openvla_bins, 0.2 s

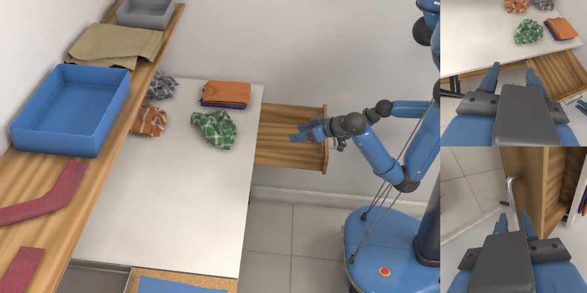R 525 -48 2324, -71 49 51, -69 -62 -36, 30. L 272 -46 1868, -72 13 68, 55 -51 67, 59. Base. Camera 2083, 2 -79 -62

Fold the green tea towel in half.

128 121 122 128 128 128 81 128 121 122 128 128 128 160 128 128 128
